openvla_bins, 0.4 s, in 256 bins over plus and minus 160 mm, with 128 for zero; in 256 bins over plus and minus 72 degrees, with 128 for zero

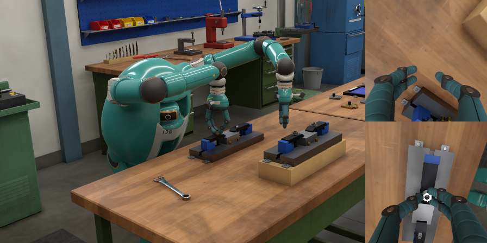R 139 31 1873, 3 96 27, -84 -13 53, 8, tips 0 -13 146, 12 11 147, -12 13 147. L 423 4 1970, 5 96 29, -14 29 -95, 36, tips 0 27 146, 12 -26 147, -12 -26 147. Base. Camera 665, -5 -96 -28

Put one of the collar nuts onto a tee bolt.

126 128 127 131 213 151 0 128 128 128 128 128 128 128 128 128 128 128 128 128 128 128 74 128 128 128 128 128 128 128 128 128 128 128 128
